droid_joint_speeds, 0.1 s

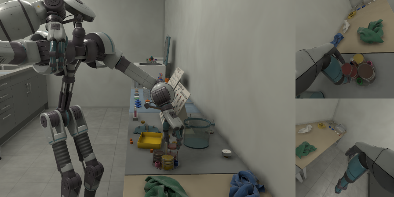R joints 126 81 -72 139 80 -114 90, 460 -386 1298, -1 1 -100, 75 -67 -1, 119, tips 21 -14 152, 30 130 154, 6 130 155. L joints 68 33 -61 104 31 -74 47, 737 36 893, 1 -1 -100, -97 23 -1, 33, tips 22 -21 153, 22 -93 155, 9 -56 78. Torso joints 506. Base. Camera 1354 -996 1417, -58 78 -24, 80 60 1

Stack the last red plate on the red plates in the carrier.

[0.01, -0.02, 0.01, 0.01, 0.01, -0.02, 0.02, 0.00, 0.000, 0.000, 0.000, 0.000, 0.000, 0.000, 0.000, 0.000, 0.000, 0.00, -0.01, -0.13, -0.05, -0.08, 0.09, 0.12, 0.85, 0.000, 0.000, 0.000, 0.000, -0.016, 0.001, 0.000, 0.000, 0.000, -0.001, 0.000, 0.000, 0.00]
